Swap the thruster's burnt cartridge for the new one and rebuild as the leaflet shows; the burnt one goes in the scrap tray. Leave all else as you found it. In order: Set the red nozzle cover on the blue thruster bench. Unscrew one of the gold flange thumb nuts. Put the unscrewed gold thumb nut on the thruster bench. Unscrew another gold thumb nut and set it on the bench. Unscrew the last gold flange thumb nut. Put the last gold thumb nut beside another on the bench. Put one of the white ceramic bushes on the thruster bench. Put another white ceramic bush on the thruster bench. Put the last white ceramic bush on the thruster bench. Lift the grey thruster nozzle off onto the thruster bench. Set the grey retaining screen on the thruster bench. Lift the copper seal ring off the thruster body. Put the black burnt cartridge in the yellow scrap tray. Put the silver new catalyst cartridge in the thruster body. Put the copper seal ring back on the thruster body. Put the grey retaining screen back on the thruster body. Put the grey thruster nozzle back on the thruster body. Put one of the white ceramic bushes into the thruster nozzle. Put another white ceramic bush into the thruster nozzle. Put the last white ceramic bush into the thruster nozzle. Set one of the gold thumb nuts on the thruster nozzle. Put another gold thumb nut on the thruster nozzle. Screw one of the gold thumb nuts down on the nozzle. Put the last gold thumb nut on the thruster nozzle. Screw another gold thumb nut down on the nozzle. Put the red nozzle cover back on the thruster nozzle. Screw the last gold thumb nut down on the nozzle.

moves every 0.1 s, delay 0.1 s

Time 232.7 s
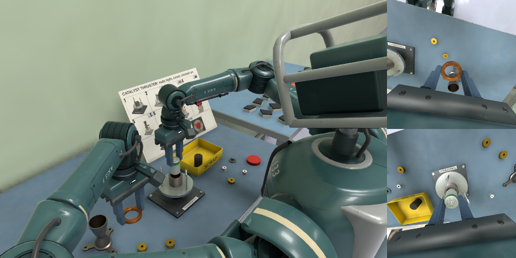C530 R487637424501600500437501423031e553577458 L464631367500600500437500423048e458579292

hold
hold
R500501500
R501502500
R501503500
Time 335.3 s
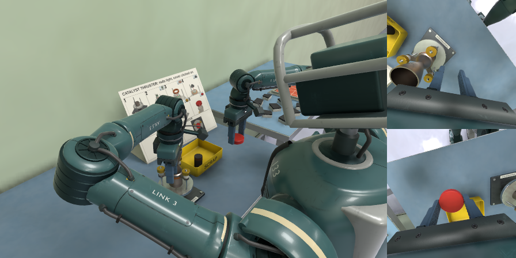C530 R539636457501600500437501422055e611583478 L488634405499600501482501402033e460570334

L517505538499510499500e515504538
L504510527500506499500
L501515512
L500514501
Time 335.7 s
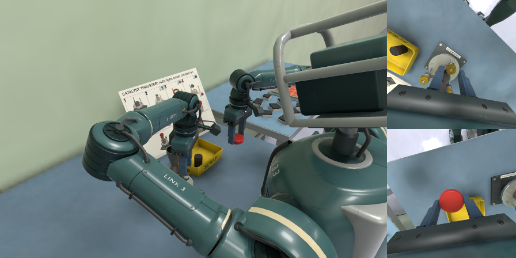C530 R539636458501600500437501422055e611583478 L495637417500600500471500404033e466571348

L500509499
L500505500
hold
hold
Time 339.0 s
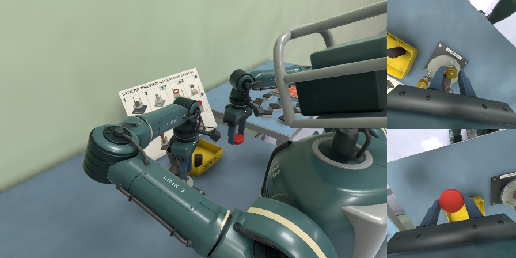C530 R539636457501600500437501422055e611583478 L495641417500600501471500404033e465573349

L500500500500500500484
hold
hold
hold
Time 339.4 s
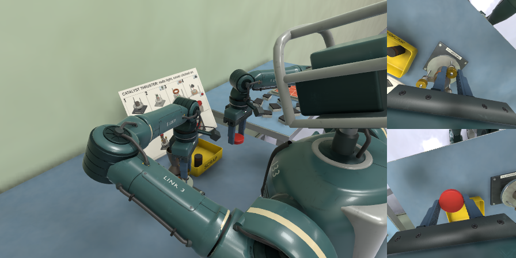C530 R539636457501600500437501422055e611583478 L495641417500600500471500404024e465573349

L500500500500502500500
L500500500500516500500
L500500500500532500490
L500500500500540500500
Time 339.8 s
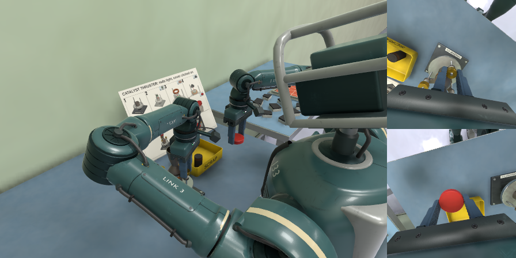C530 R539636457501600500437501422055e611583478 L495641417500600501450500413022e465575349

L500500500500542500500
L500500500500543500500e498505500
L500500500499541500500
L500500500499528500500
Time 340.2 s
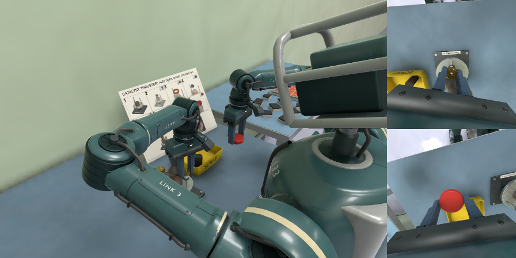C530 R539636457501600500437501422055e611583478 L495641417500600501410500457022e464578349

hold
hold
hold
L500500500500501500514
L500500500500500500511
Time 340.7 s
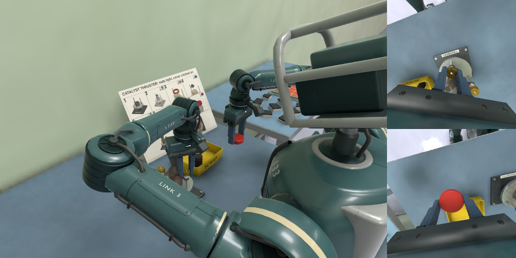C530 R539636457501600500437501422055e611583478 L495641417500600500406500466022e464578349

L500500500500500500500
hold
R497498498 L501495499
R489493493 L502485498
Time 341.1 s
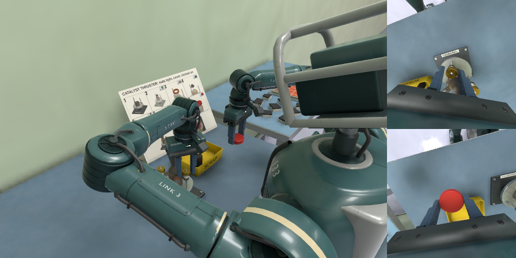C530 R539636457501600500437500422055e611583478 L495641417500600500406500466033e464578349

R479487487e476485498 L501479491
R469481481 L496480478
R462479476 L489486465500498500500
R459480473 L480493456500495500500e485495455
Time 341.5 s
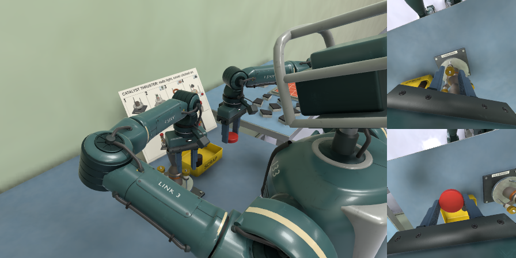C530 R529630451501600500437501422055e597576476 L495633411500600500406500466033e461574341

R459482473 L474498454500491500527e485499449
R457483473 L470500454500486500500e487502446
R457487473 L468502456499484500500e491504447
R456490472 L467502456499483500500
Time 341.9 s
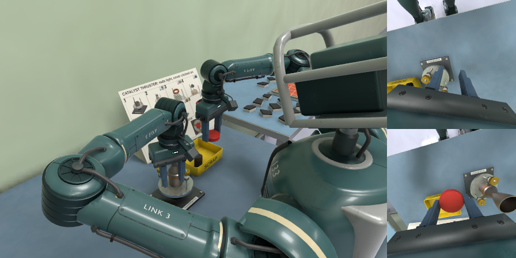C530 R511623440501600500437501423055e577570469 L484632392500600501412500452047e456575319

R456492472 L467502456500483500500
R456495472 L466501457500482500500
R461500475e463497474 L468501462499483500500
R471505482 L475501470499486500500
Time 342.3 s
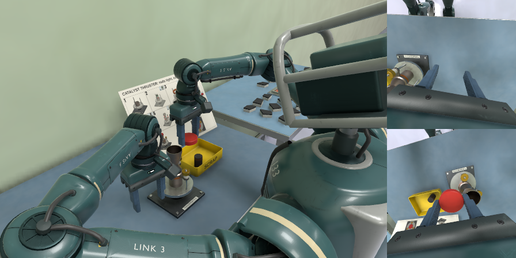C530 R495620429501600500437501423055e563569462 L471632376500600501425501434060e456579302

R483506490 L485500482500490500500
R493505496 L493500492
L498500498
R500500501 L500500500499500500500
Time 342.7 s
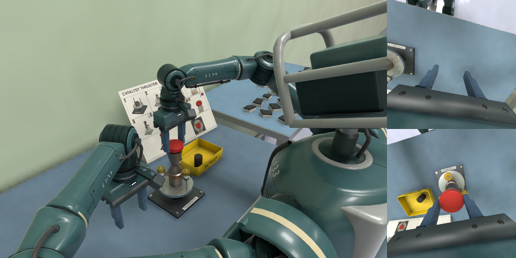C530 R486622424501600500437501423055e554569455 L464633367500600501436501423060e457582291

hold
R500500501
R500502501
R500504501
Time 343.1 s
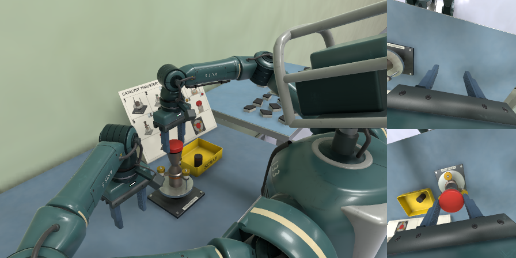C530 R486622424501600500437501423055e555569456 L464633367500600500436500423060e457582292

R500504500
R500504500
R500505500
R500506500
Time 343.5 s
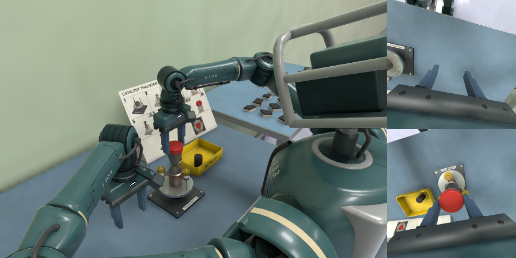C530 R486623424501600500437501422055e554570456 L464633367500600500436500423060e457582292

R500508500
R500510500
R500512500
R501512500
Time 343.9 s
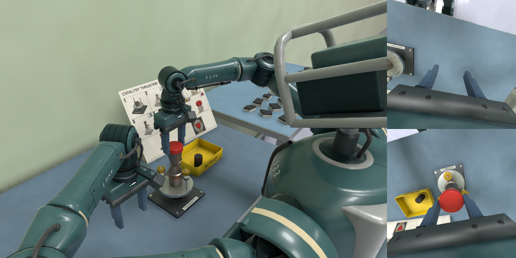C530 R486624424500600499437499423055e555570456 L464633367500600500436500423060e457582292

R500499500
hold
R500497501500500500500
hold
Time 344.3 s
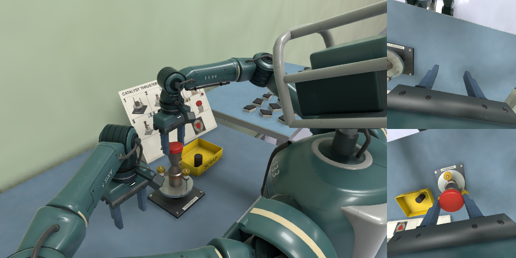C530 R486624424501600500437501422055e554570456 L464633367500600500436500423060e457582292

hold
hold
R501501499500500499500
R502503499
R502505499
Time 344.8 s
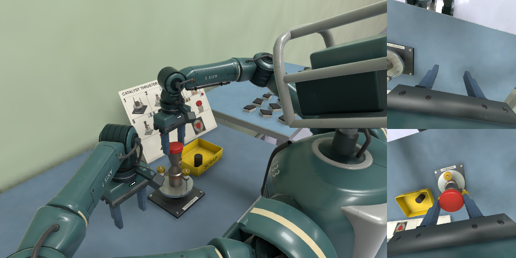C530 R486624424501600500437501423055e554570456 L464633367500600500436500423060e457582292

R501506499
R501507499
R501508499
R501509500
